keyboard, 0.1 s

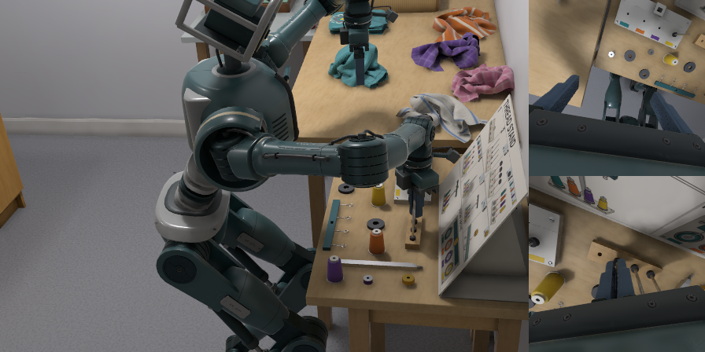R 265 971 1400, 0 100 0, 38 0 -92, 5. L 175 742 1710, 1 100 0, -8 0 -100, 110. Base. Camera 1021, -5 52 86, 100 9 0

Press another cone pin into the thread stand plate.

R> f1 w1 x5
